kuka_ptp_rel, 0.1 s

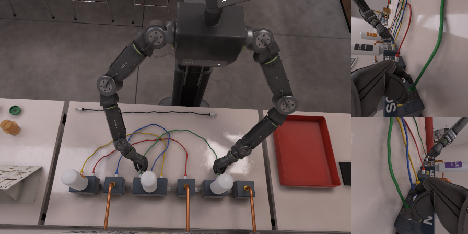R joints 33 47 -71 62 -35 26 26, 517 -273 39, 61 1 -79, -2 100 0, 12, tips 12 22 104, 13 56 105, 6 37 61, -9 34 55, -18 33 50. L joints 47 38 -99 73 12 2 -4, 517 138 39, 60 1 -80, -1 100 0, 10, tips 12 -23 104, 13 -55 106, 6 -36 59, -8 -34 53, -18 -33 48. Torso joints 870. Base. Camera 785 -167 1381, -40 5 -92, -2 100 6

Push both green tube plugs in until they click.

R: GRIP(5.0)
R: SET_thumb({thumb_x 0.0, thumb_y -2.4, thumb_z 0.0})
L: PTP_REL {A1 0.11, A2 -0.30, A3 -0.16, A4 -0.50, A5 0.06, A6 0.23, A7 0.10}
L: GRIP(3.0)
